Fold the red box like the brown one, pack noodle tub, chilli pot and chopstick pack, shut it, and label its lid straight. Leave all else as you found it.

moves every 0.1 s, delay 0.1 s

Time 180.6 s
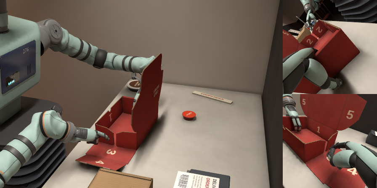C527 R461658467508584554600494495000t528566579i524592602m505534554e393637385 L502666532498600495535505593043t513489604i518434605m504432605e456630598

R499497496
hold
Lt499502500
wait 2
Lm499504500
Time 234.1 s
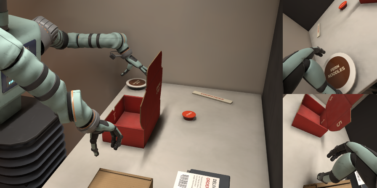C527 R478639433500600500579500562045t513511605i518568606m503568605e420540393 L497659606496600501403496526080t512529591i518393592m503391593e404615625

Lt500492506i500509506m500508506
Lt501489508i500512509m500512509
Lt501491506i500511508m500512508
Li500512507m500512507
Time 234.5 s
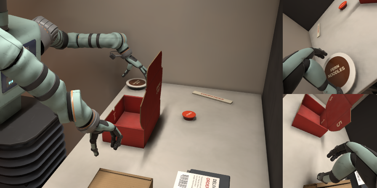C527 R478639433500600500579500562045t513511605i518568606m503568605e420540392 L497659606496600501403496526080t513519599i517405601m503404602e404615625

Lt500496502m500506503
Lt500495502m500505502
Lt500494503m500503501
Lt500501500i500502501m500501501
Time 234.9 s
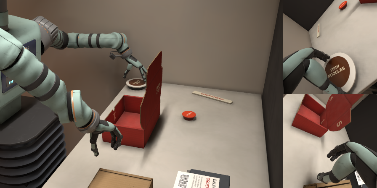C527 R478639433500600500579500562045t513511605i518568606m503568605e420540392 L497659606496600501403496526080t513513602i517412604m503410605e404615626

Lt500497501i500505502m500504501
Lt500497501i501500500m500501500
Lt500496501i500501500m500502500
Lt500491502i500504501m500503500
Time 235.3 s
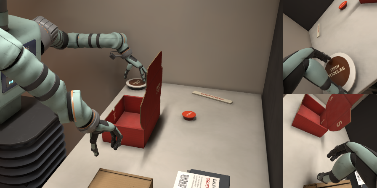C527 R478639433500600500579500562045t513511605i518568606m503568605e420540392 L497659606496600501403496526080t513510603i518416606m503413605e404615626

Lt500499501i500497499m500499500
Lt500498501i500499500m500501501
Lt500501500i500495499m500499500
Lt500502500i500495499m500498500
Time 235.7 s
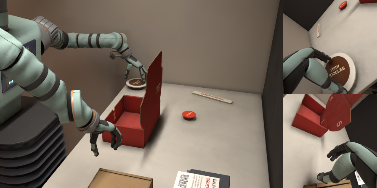C527 R478639433500600500579500562045t513511605i518568606m503568605e420540392 L497659606496600501403496526080t513507604i518416606m503413606e404615625

Li500495498m500492498
Li501496499m500491498
Li502494498m500491498
Li501494498m500491497
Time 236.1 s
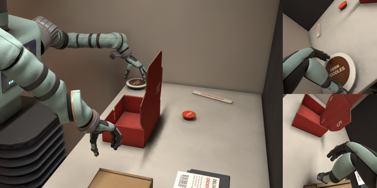C527 R478639433500600500579500562045t513511605i518568606m503568605e420540392 L497659606496600501403496526080t513509604i519410604m503404604e404615625

Li501496498m500491497
Li500496498m500491496
hold
Lm500495498
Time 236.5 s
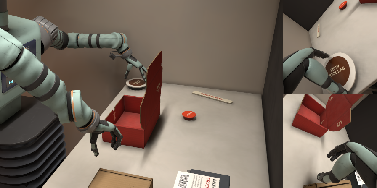C527 R478639433500600500579500562045t513511605i518568606m503568605e420540392 L497659606496600501403496526080t513510603i519406602m503393600e404615625

Li500496498
Lm500498499
Lm500498499
Li501496498
hold
Lm500498500
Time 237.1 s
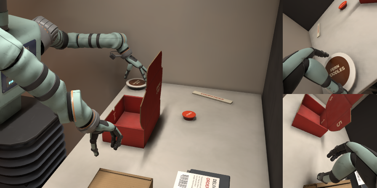C527 R478639433500600500579500562045t513511605i518568606m503568605e420540392 L497659606496600501403496526080t513510603i520403601m503389598e404615625

Li500497498
Li500497498m500498500
Lm500498499
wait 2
Lt500504498i498505502m500517506
Lt500506497i498503501m500519505
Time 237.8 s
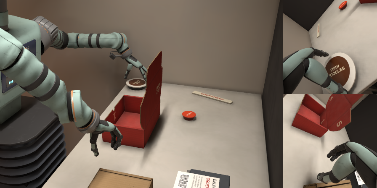C527 R478639433500600500579500562045t513511605i518568606m503568605e420540392 L497659606496600501403496526080t513510603i519404601m503390599e404615625

Li499501500
Li500497498
hold
hold
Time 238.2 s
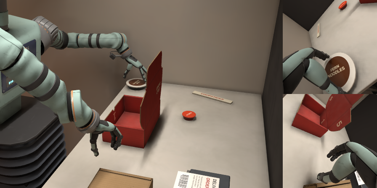C527 R478639433500600500579500562045t513511605i518568606m503568605e420540392 L497659606496600501403496526080t513515601i518409603m503404602e404615625

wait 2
Li500497498
Li500497498
Li500497498
Li500497498
Li500497498
Li500497498
Li500496498
Li501496499m500498501
Li502496499m500493498
Li502496499m500492498
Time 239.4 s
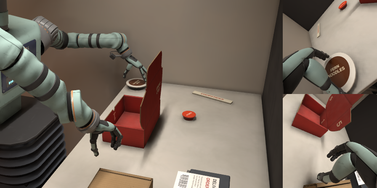C527 R478639433500600500579500562045t513511605i518568606m503568605e420540392 L497659606496600501403496526080t513516600i518406602m503402602e404615625

Li502497498m500493497
Li501497498m500495498
Li501496498m500496499
Li501494497
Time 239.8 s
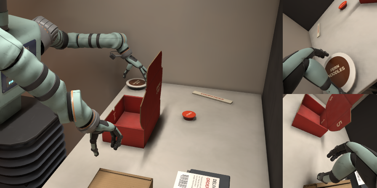C527 R478639433500600500579500562045t513511605i518568606m503568605e420540392 L497659606496600501403496526080t513516600i520402600m503394599e404615625

Li501494497m501497500
Li500496497m501497499
Li500497498m500497499
Li500497498m500497499
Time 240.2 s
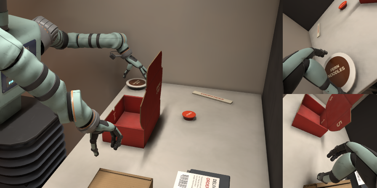C527 R478639433500600500579500562045t513511605i518568606m503568605e420540392 L497659606496600501403496526080t513516600i521398598m504389598e404615625

Li500497498m500497499
Li500497498m500497499
L498498499500500499500i500496497m500497499
L498500499500500496500m500497499
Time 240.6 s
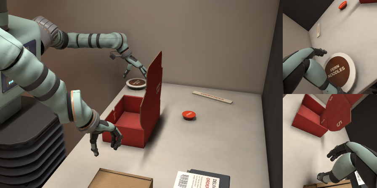C527 R478639433500600500579500562045t513511605i518568606m503568605e420540392 L497659606497600501403497526080t513516600i521394595m504386597e404616625

L499503498499500494500i501496497
L499504498498500494500i501496497
L498504498499500495500i501496497
L498505498i500496497
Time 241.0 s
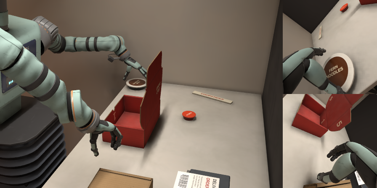C527 R478639433500600500579500562045t513511605i518568606m503568605e420540392 L497661606505600499403505526080t513516600i522388591m504384597e400621623

L499506499500500499500i500496497
L499506500i500496496
L499506500i500496496
L499505499
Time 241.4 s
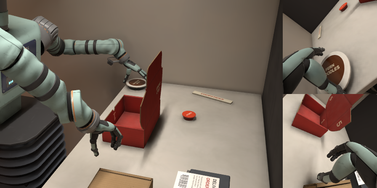C527 R478639433500600500579500562045t513511605i518568606m503568605e420540392 L497664606506600498403506526080t513516600i522385588m504384597e400623622

L499505499i501497496
Li501497496
Li501497496
L499499500
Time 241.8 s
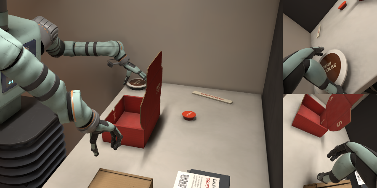C527 R478639433500600500579500562045t513511605i518568606m503568605e420540392 L497666606505600499403506525080t513517600i522382585m504384597e400624621

hold
Li500497496m500505503
Lm500511506
Li500497496m499511506
Lm499511505
Li500497496m499511505
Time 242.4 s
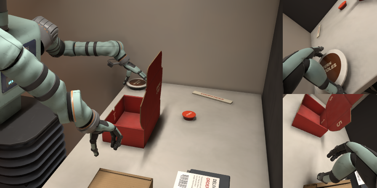C527 R478639433500600500579500562045t513511605i518568606m503568605e420540393 L497666606506600499403506525080t513517600i522382584m503392601e400624621

Lm500512505
Lm501512505
Li501497496m501512504
Lm502512504
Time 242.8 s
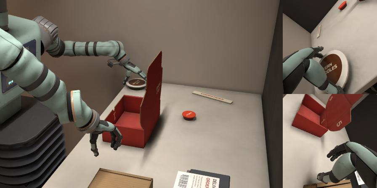C527 R478639433500600500579500562045t513511605i518568606m503568605e420540392 L497666606506600499403506525080t514519599i522381583m503397604e400624621

Lm502512504
hold
hold
Lt500499500i500497496m500489495
hold
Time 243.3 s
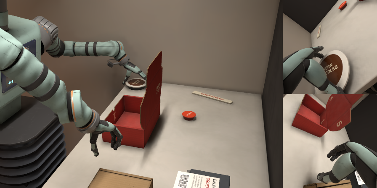C527 R478639433500600500579500562045t513511605i518568606m503568605e420540392 L497666606506600498403506525080t514520598i523380583m504398604e400624621

Li500497496m499489494
Lt500500501i500497496m500491494
Lm500495497
Lm500499500
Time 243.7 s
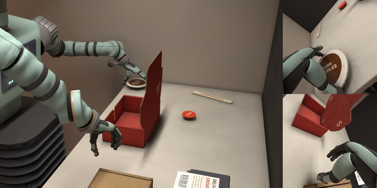C527 R478639433500600500579500562045t513511605i518568606m503568605e420540393 L497666606506600499403506525080t514520599i523378580m504384597e400624621

Li500499498
Lt500500499
hold
hold
L496499500499500498500i500497496
